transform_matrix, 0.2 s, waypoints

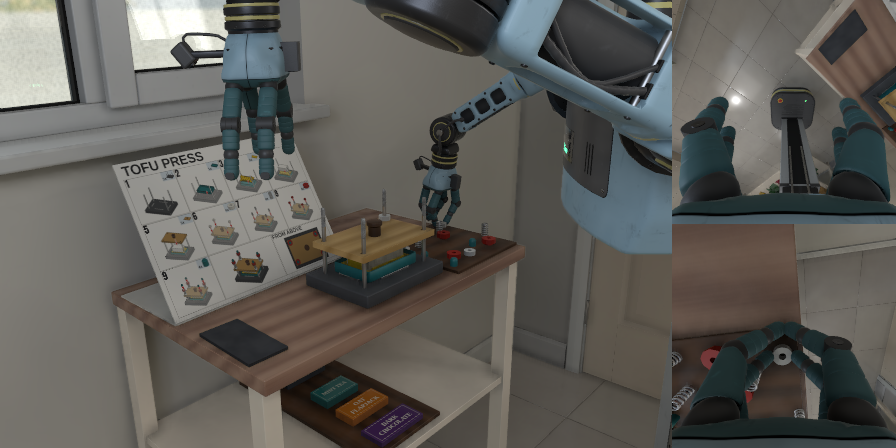R 256 -692 28, 10 -11 -99, -72 -70 0, 0, tips 19 -5 131, 19 7 130, -19 16 131, -19 -20 131. L 495 86 347, 0 0 -100, 0 -100 0, 112, tips 19 66 131, 19 -66 131, -19 -66 131, -19 66 131. Base. Camera 334 778 489, 11 -95 -31, -99 -10 -3
right matrix: 0.689 -0.718 0.101 0.256 -0.710 -0.696 -0.107 -0.692 0.147 0.002 -0.989 0.028; gripper: 0.000; thumb: 0.019 -0.005 0.131; index: 0.019 0.007 0.130; middle: -0.019 0.016 0.131; ring: -0.019 -0.020 0.131
left matrix: 1.000 0.000 -0.002 0.495 0.000 -1.000 0.002 0.086 -0.002 -0.002 -1.000 0.347; gripper: 0.112; thumb: 0.019 0.066 0.131; index: 0.019 -0.066 0.131; middle: -0.019 -0.066 0.131; ring: -0.019 0.066 0.131
base: 0.000 0.000 0.000

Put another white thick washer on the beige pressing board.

right matrix: 0.660 -0.744 0.100 0.257 -0.736 -0.668 -0.109 -0.686 0.147 -0.002 -0.989 0.055; thumb: 0.019 -0.003 0.130; index: 0.019 0.003 0.128; middle: -0.019 0.011 0.129; ring: -0.019 -0.015 0.129
left matrix: 1.000 0.000 -0.001 0.495 0.000 -1.000 0.003 0.086 -0.001 -0.003 -1.000 0.347
